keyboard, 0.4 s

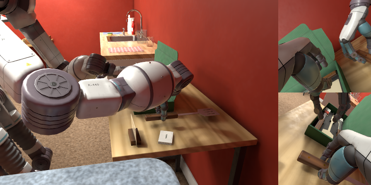R 100 447 823, 0 100 2, -15 -2 99, 22, tips 21 34 153, 31 75 155, 6 78 154. L 11 382 950, 50 86 9, -86 50 -12, 35, tips 22 -30 153, 30 -85 154, 5 -85 155. Base. Camera 502, 0 38 92, 100 1 0

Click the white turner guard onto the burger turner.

R> a3 r56 s7 e7 x15
